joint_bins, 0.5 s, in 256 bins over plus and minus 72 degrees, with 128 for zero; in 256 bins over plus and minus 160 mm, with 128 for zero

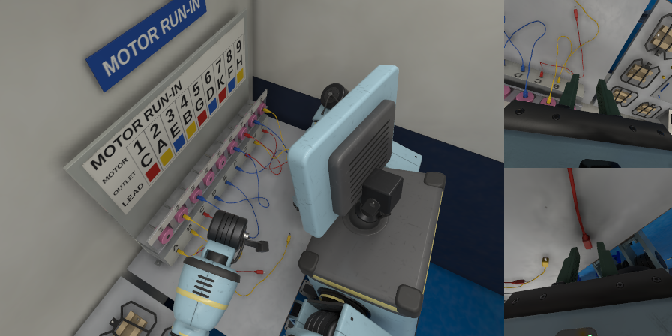R joints -58 134 37 137 89 -34 -59, 214 -159 832, -35 36 -87, -72 -70 0, 30. L joints 136 51 -83 127 -68 101 -93, 362 203 1144, 10 2 -100, -15 99 0, 30. Torso joints 445. Base. Camera 186 370 1910, 28 -49 -83, -87 -49 -1

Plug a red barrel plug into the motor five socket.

124 130 127 125 125 130 129 69 128 128 128 128 128 128 128 69 128 128 128 128
